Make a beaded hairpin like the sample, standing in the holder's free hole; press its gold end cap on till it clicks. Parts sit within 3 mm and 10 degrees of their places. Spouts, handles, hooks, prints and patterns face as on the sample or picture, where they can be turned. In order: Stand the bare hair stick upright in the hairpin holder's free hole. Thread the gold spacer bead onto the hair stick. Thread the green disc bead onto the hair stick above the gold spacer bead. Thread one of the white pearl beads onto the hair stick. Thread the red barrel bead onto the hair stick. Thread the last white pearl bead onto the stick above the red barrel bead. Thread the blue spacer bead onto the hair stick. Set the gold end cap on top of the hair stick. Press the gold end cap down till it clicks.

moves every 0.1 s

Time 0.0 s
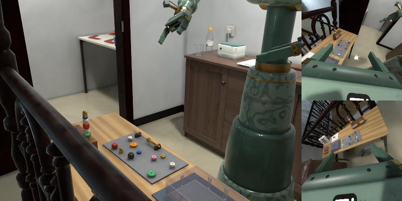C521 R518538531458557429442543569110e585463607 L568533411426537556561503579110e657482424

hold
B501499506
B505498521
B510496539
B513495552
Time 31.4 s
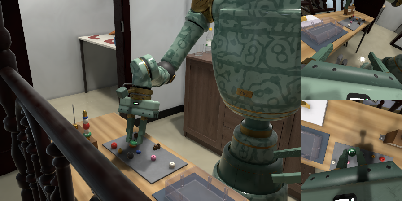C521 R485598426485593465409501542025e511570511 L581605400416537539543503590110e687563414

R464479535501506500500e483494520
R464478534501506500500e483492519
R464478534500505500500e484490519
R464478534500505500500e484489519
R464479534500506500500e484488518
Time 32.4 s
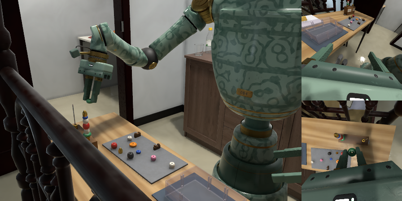C521 R447579459479593469418500558025e496559529 L581605401416537539543503590110e687563414

R471496516500503501500
R477498511
R484500508500501501500
hold
R498499501
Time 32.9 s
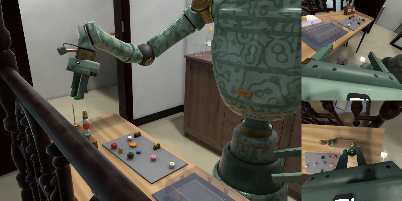C521 R436579464477593470420499560025e493556530 L580605400416537539543503590110e687563414

hold
hold
R497500495
R494501491
R493502489
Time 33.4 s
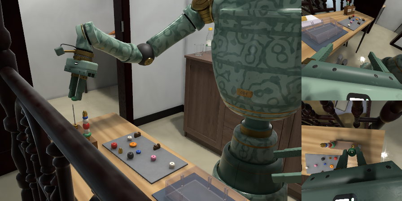C521 R434579462477593470420499560025e492555528 L580605400416537539543503590110e687563414

R493503491
R496506494
R498508498
R500513500e505507499
R500518501500501500500
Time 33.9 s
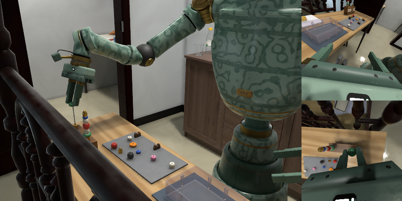C521 R432584460476592470420499560025e493555525 L580605401416537539543503590110e687563414

R500524501
R500529500
R501529500
R501527501
R500520501
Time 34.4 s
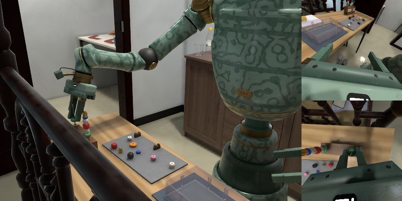C521 R433598460477593471421499561025e496559526 L580605400416537539543503590110e687563414

R500512500500500500515
R500505500
hold
R500500500
hold
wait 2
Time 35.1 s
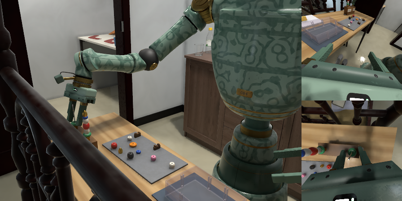C521 R432601460477593471421499561040e496560525 L580605400416537539543503590110e687563414

R504498505500499500500
R510496511
R522493516500497500500
R533493515500495500500e512514526
R542497500500494499500e515515515
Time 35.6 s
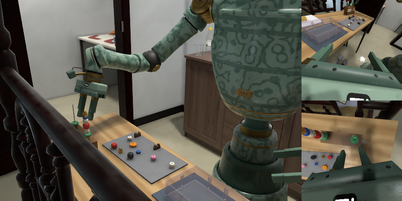C521 R443598465478593469418499557040e499563534 L580605401416537539543503590110e687563414

R547501481501494499500
R549503471501494499500
R550504470501495499497
R549505470500495499500e515513484
R549506470500494499500e517513481
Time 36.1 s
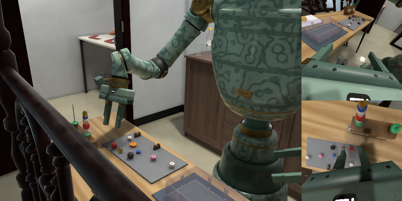C521 R469600451482593468412499548037e507570531 L580605401416537539543503590110e687563414

R549507470501494499500e517511481
R549507470501494500500e517510480
R548508470500494500500e517509480
R548509470500494499500e518509479
R548510471500494499500e519507478
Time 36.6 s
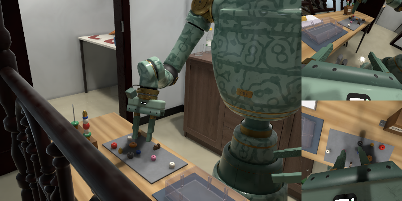C521 R494605435486594467408500539037e516575521 L580605400416537539543503590110e687563414

R547510472500494500500e520506479
R544510473500495500500
R540509476500496499500
R529506483500496499500
R518504490
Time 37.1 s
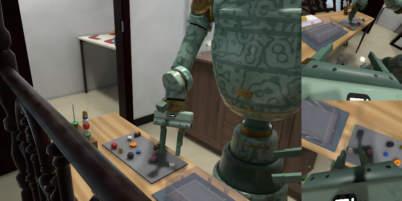C521 R514609423489594467405500531037e525577511 L581605400416537539543503590110e687563414

R508502496500499500500
hold
hold
R500499500
R500500500500500500496
R500506500
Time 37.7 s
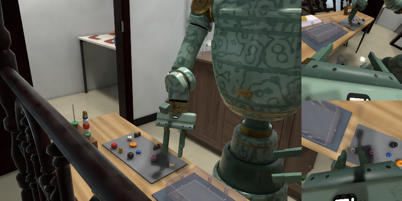C521 R515610423489594467405500531033e526577510 L581605400416537539543503590110e687563414

R500512501500500500496
R499517502
R499518502
R499516501
R500512501
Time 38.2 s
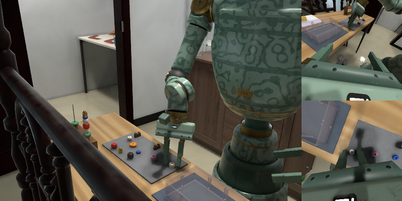C521 R515618423489594467405500531029e525578512 L581605400416537539543503590110e687563414

R500507501
hold
hold
R500499500500500500471
hold
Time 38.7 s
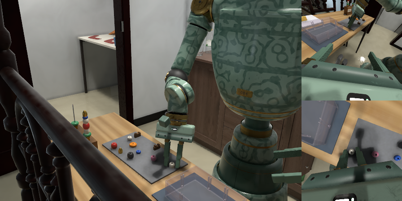C521 R515619423489594467405500531016e525578512 L581605400416537539543503590110e687563414

hold
hold
R500498500
R500493500e503501499
R500486500
R496475503
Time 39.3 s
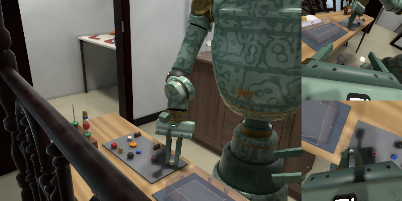C521 R515615423489594467405500531016e526578512 L581605400416537539543503590110e687563414

R488465507500501500500
R475465515500503500500
R464470522500505500500e486496508
R457475526501506499500e484495511
R455478527501506500500e481493512
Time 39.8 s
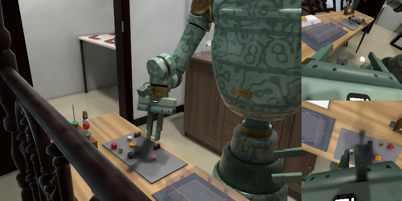C521 R498599433487594468407500537016e520576515 L580605400416537539543503590110e687563414

R454478527500507500500e479491514
R454479527500507500500e479490514
R454479528500506500500e479488513
R454480528501506500500e479487513
R454479528500506500500e479486512
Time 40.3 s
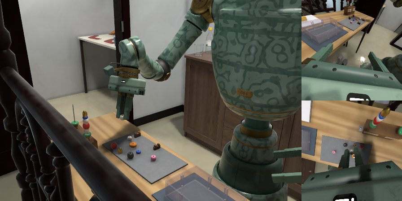C521 R474588447484594470412500548016e509570522 L581605400416537539543503590110e687563414

R454479527500506500500e480485511
R453479527500506500500e480484510
R454482526500506500500e482483508
R457486522500506501500e485485505
R461490517500505501500e487487501
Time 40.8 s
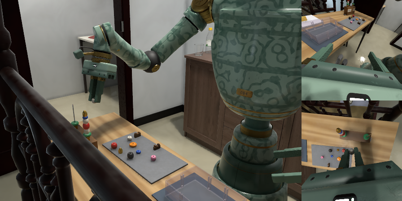C521 R450580460481594471418500557016e499562526 L580605401416537539543503590110e687563414

R463494514500504501500e489488498
R466496511500503501500
R473498508500503502500
R482500505
R491500502500501501500
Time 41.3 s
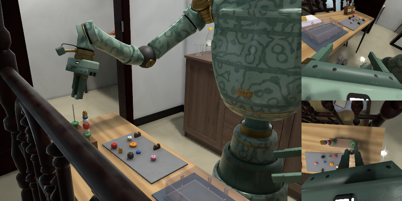C521 R436579464478594472420499560016e494557525 L580605400416537539543503590110e687563414

hold
hold
hold
hold
R497500496
R495500492
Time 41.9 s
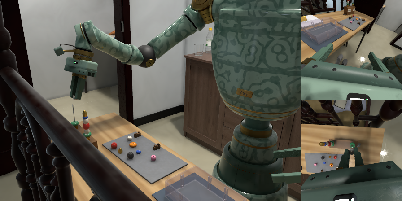C521 R434579463478594472420499561016e494556525 L580605401416537539543503590110e687563414

R494502490
R495504492
R497506496
R500508499
R501511500
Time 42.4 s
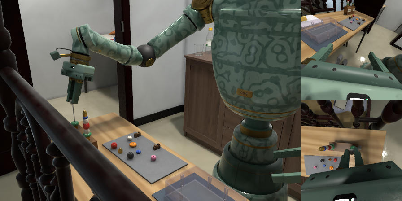C521 R433582460478594473420499561016e493555522 L580605400416537539543503590110e687563414

R500514500
R500521501
R500526501
R500527501
R500523500
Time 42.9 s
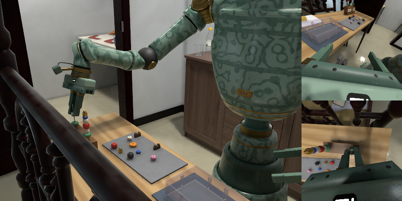C521 R433594460478594473420499561016e496558523 L580605400416537539543503590110e687563414

R500517500
R500510500500500500515
R500504500
R501501500
hold
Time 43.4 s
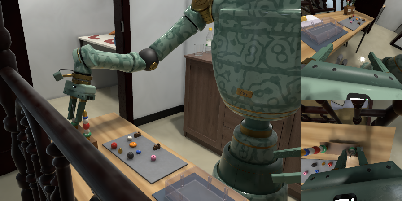C521 R433598460479594473420499561031e496559523 L580605400416537539543503590110e687563414

hold
hold
R503498505
R508496510500498500500e505507509
R518495516500495500500
R527495516500493500508
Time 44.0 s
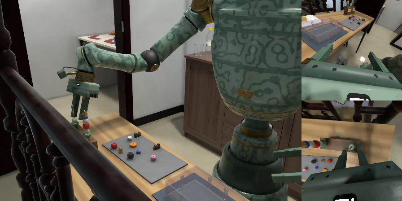C521 R436597464479594472418499558031e498562528 L580605400416537539543503590110e687563414

R536501503500488499500
R542509486500484499508
R544517475500482499500
R542521474500483500500e515514493
R537521477500485500500e515513492
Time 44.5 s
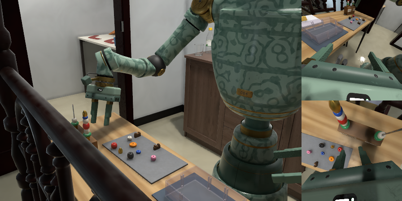C521 R457602458487594467406499534041e505569532 L580605400416537539543503590110e687563414

R531520480500487500500e513510493
R522515486500490500500e509506495
R514510492500494500500
R506504496499497500500
hold
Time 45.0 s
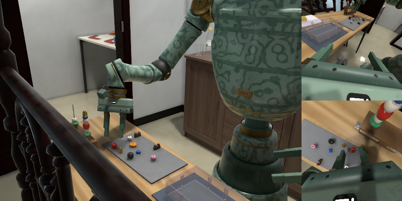C521 R467609451492594466402499520041e510572529 L581605400416537539543503590110e687563414

hold
R500505501500500500496
R499512501500500500492
R499518501
R499519501
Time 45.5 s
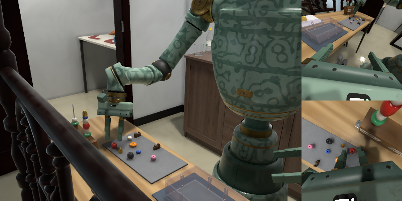C521 R467614451493593465402499519033e510573530 L580605400416537539543503590110e687563414

R500516501
R501512501
R501507501
R500502500
hold
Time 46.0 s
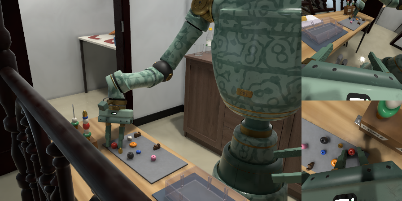C521 R467619452493593465402499519033e511573530 L580605400416537539543503590110e687563414

R500499500500500500467
hold
hold
hold
R500498500
R500493500
